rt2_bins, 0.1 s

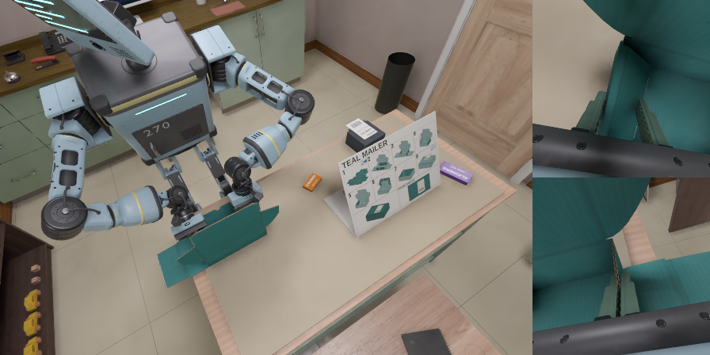R 488 -110 55, 80 -3 -61, -4 -100 -1, 2. L 469 103 62, 32 -6 -95, -1 -100 6, 43. Base. Camera 948 -18 917, -56 24 -79, 50 86 -10

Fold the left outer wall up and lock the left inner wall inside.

0 128 128 128 128 128 128 255 131 128 124 131 120 128 161 128 128 128
